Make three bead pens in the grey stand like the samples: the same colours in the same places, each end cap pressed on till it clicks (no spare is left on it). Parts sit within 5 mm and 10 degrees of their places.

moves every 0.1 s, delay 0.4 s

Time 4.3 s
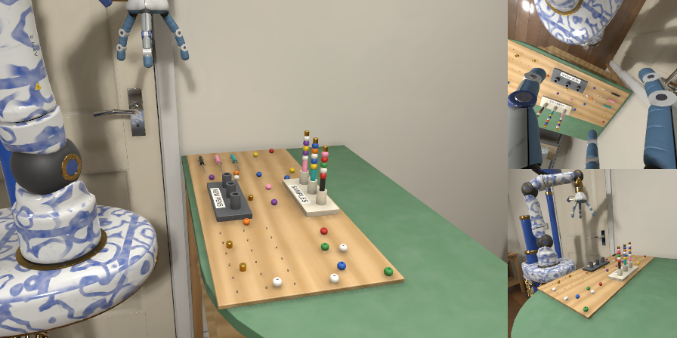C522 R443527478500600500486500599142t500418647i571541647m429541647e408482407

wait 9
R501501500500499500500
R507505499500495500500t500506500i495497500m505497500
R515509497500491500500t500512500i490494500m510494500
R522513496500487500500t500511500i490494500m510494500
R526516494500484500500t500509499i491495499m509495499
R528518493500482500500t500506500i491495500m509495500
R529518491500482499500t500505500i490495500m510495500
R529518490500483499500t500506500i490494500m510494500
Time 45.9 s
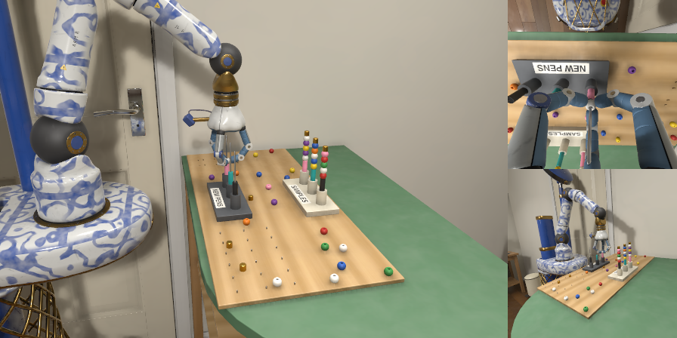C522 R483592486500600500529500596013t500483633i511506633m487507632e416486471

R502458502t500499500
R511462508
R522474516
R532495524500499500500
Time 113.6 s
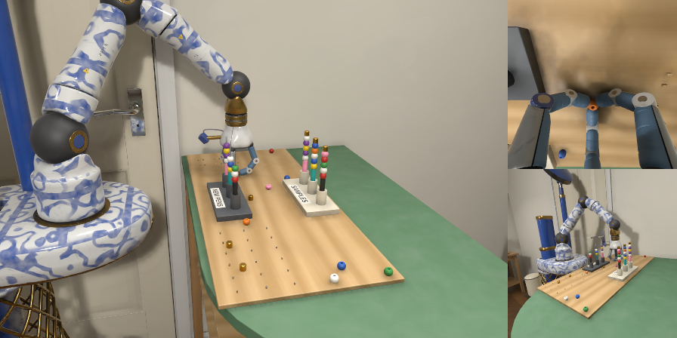C522 R488611512500600500530500595010t500487634i513507634m489507634e424499497

R499451488e484484479
R499451482e485484474
R499452476
R499457469
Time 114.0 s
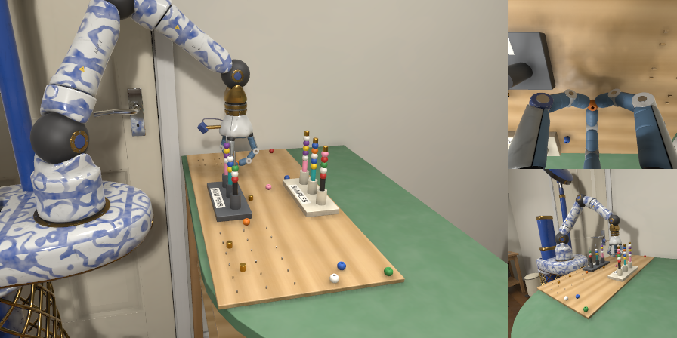C522 R488601511500600500530500595010t500487632i512507632m489506632e421495493

R498463462
R498471456
R498478452
R498488451
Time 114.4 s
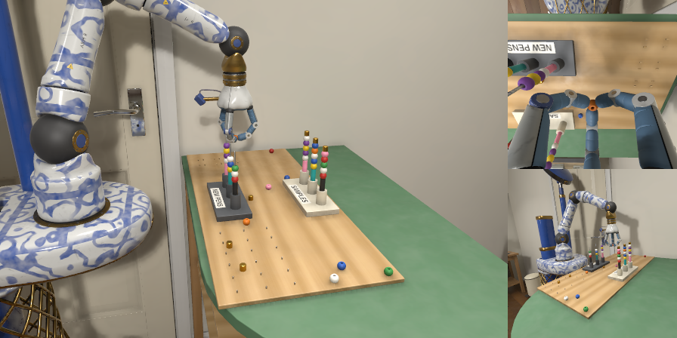C522 R488579503501600501530499595010t500487632i512507632m489506632e414487478

R497496453
R498502464
R499504476
R500503489
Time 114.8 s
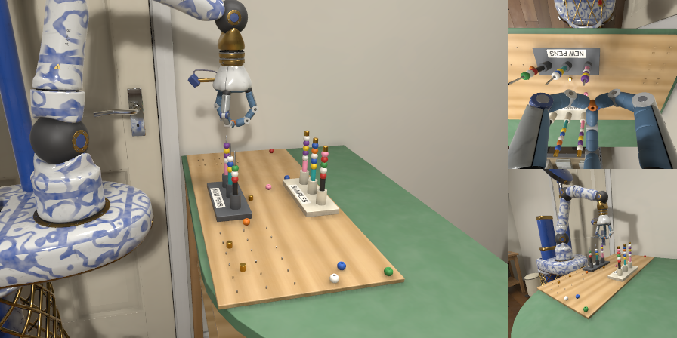C522 R487567484501600501530499596010t500487632i512507632m489506632e410483463

hold
hold
R500500500
R500501500
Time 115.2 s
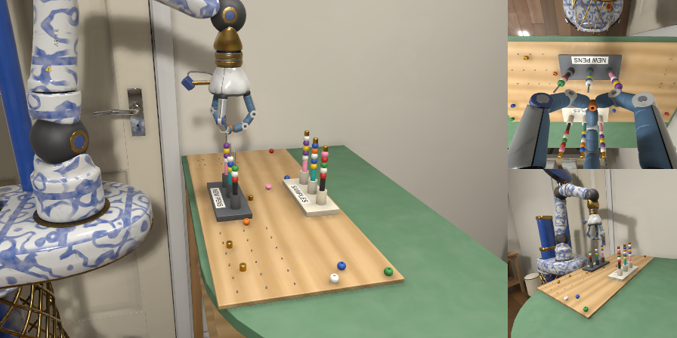C522 R486568472500600501530499596010t500487632i512507632m489506632e409482458

R500507500
R501513500
R501514500
R500513500
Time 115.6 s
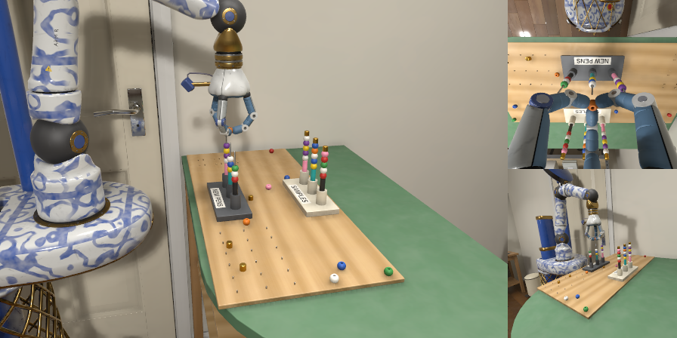C522 R486568471500600500530500595010t500487632i512507632m489506632e409482458

R500514500
R500516500
R500517500e505503513
R500515500
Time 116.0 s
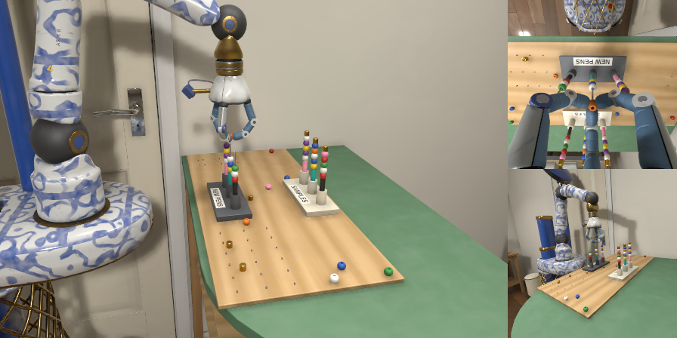C522 R487573471500600500530500595010t500487632i512507632m489506632e411483461

R500509500
R500503500
hold
hold
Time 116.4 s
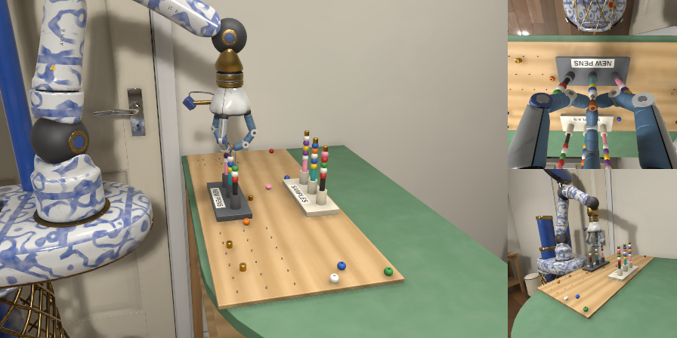C522 R487580470500600500530500595010t500487632i512507632m489506632e413484466

hold
Rt500501500i498499499m502499499
R500501500t500501500i499500500m501500500
Rt500499500i501500500m499501500
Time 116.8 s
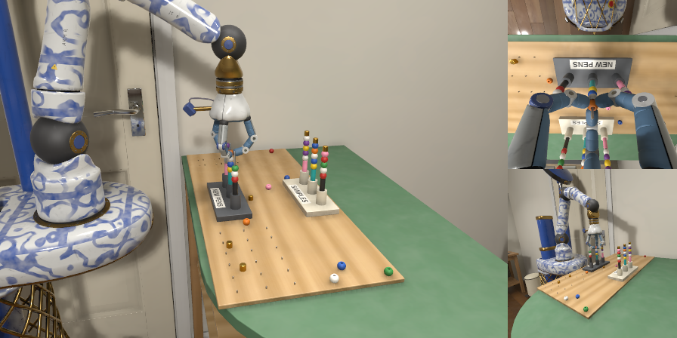C522 R487582471500600500530500595010t500487632i512507632m489506632e413484466

Rt500498500i501501500m498501500
Rt500497499i502501499
R500498500t500497500i503502500m497501500
R500490500t500492500i506504500m493504500
R501481501
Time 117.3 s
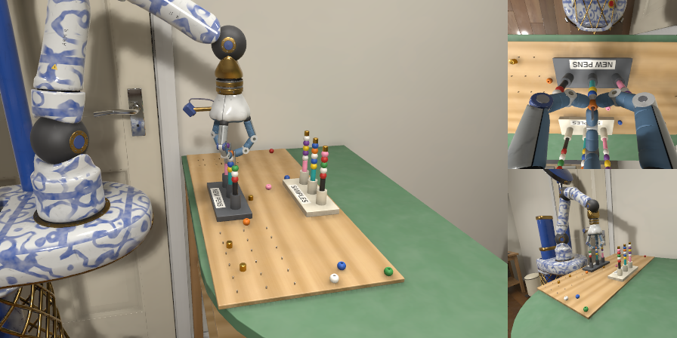C522 R487582471500600500530500595011t500487633i513507633m488506633e413484467

R504474512500499500500m495504500
R508474525500498500500
R512485539500497501500
R515499547500497501500
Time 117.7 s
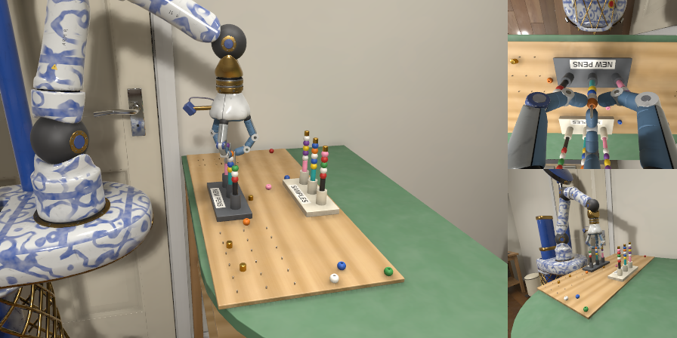C522 R487579471500600500530500595022t500480632i517510632m484509632e412483464

R517508551500497500500
R517511551501497499500
R516514550501497499500e516518538
R516516550501497500500
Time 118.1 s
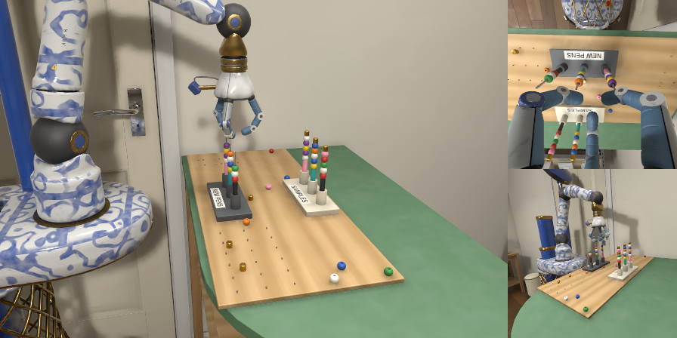C522 R490571483500600500527500596029t500477632i520511632m480512633e415486472

R516517551501496500500
R516517550501496499500
R516519549501497499500
R516520549501497499500
